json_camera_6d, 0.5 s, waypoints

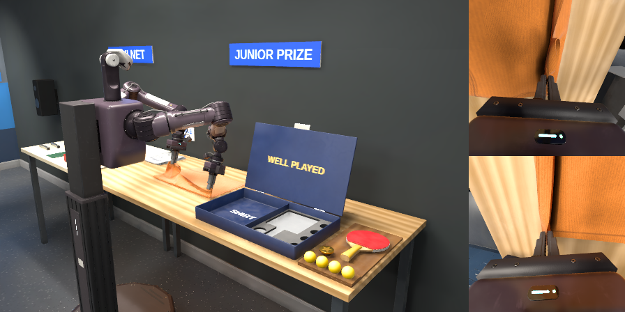R -121 155 1884, -24 97 -1, 64 17 75, 4. L -339 34 2129, -18 98 7, -67 -7 -74, 4. Base. Camera 1500, -1 -96 -27
{"right": {"position": [-0.121, 0.155, 1.884], "rotation": [-0.727, -0.175, 0.664, 0.642, 0.167, 0.748], "gripper": 0.004}, "left": {"position": [-0.339, 0.034, 2.129], "rotation": [0.724, 0.179, -0.666, -0.665, -0.075, -0.743], "gripper": 0.004}, "base": [0.000, 0.000, 0.000]}

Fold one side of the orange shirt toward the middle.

{"right": {"position": [-0.112, 0.164, 1.896], "rotation": [-0.727, -0.180, 0.663, 0.609, 0.276, 0.743], "gripper": 0.000}, "left": {"position": [-0.311, 0.066, 2.168], "rotation": [0.724, 0.174, -0.668, -0.650, -0.152, -0.744], "gripper": 0.006}, "base": [0.000, 0.000, 0.000]}
